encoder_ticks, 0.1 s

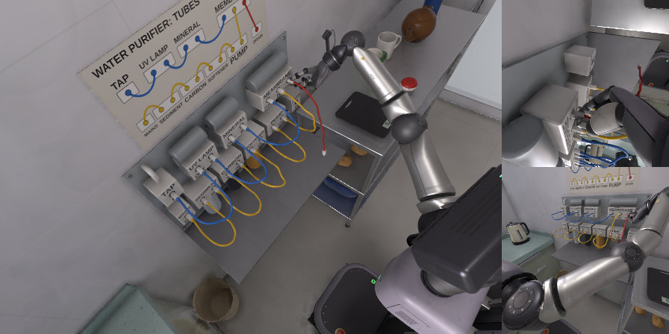R joints 106 45 113 35 114 90 -44, 643 -293 1141, 67 74 0, -9 9 -99, 1, tips 11 31 104, 13 51 106, 6 38 53, -9 36 48. Torso joints 666. Base. Camera 211 270 1786, 43 -31 -85, -75 -65 -15
3251,2557,3334,2451,3349,3068,1542,1,11,31,104,13,51,106,6,38,53,-9,36,48,666,0,0,2048

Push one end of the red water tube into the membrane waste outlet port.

3269,2510,3329,2361,3340,3078,1504,0,17,63,86,20,17,85,6,37,54,-9,36,47,667,0,0,2048
